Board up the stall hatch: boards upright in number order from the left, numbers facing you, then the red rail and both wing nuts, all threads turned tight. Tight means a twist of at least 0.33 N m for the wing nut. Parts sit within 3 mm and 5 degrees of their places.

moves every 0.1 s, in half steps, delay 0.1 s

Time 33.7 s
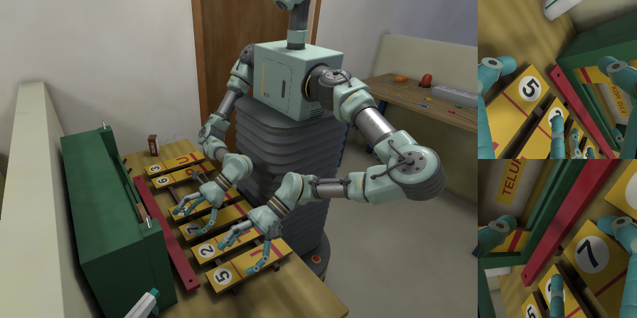C533 R458665416431557456548582531101t500441647i551529647m449529647e470637505 L498651371431557456452418469102t500559647i551470647m449471646e592582370

R496512499
R492524497
R489538495
R486542496
R488544497
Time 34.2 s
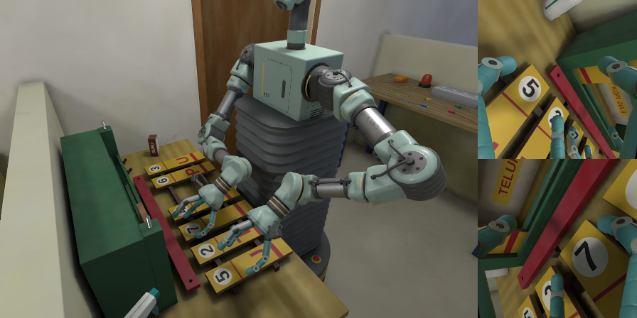C533 R457670415431557456548582531101t500441647i551529647m449529647e469637505 L498651371431557456452418469102t500559647i551470647m449471646e592582370

R488538497
R494526498
hold
hold
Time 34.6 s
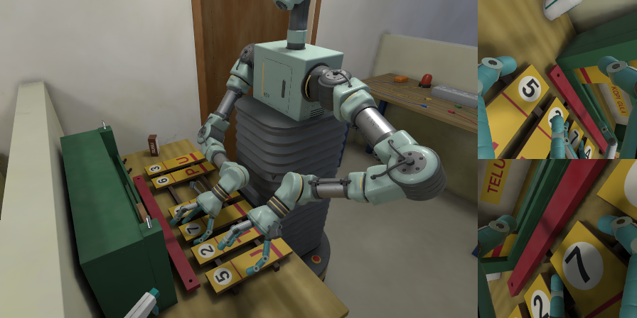C533 R455675414431557456548582531101t500441647i551529647m449529647e469637505 L498651371431557456452418469102t500559647i551470647m449471646e592582370

L501496503
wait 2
Ri482490500m518490500
hold
Ri483491500m517491500
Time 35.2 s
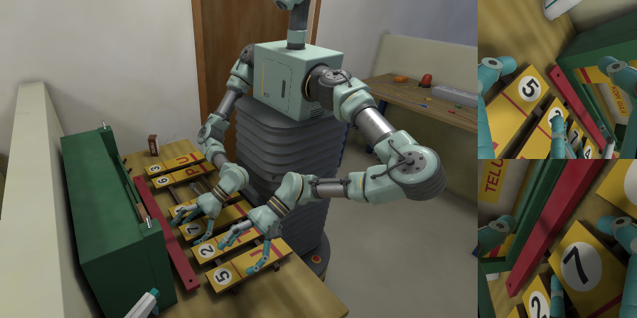C533 R455676414431557456548582531096t500441647i547527647m453527647e469637505 L498651372431557456452418469102t500559647i551470647m449471646e592582370

R499496502i483492499m517492499
Ri482493498m518494498
Ri482495498
Rm518497498
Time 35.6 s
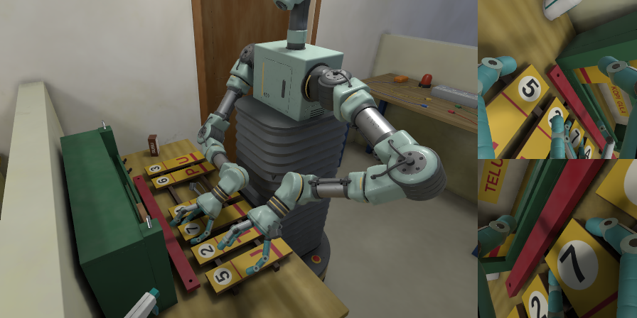C533 R455676414431557456548582531085t500441647i542520648m458520648e469637505 L498651371431557456452418469102t500559647i551470647m449471646e592582370

Ri482497498
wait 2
Re487484491
Re472466481
R502496501e461450472
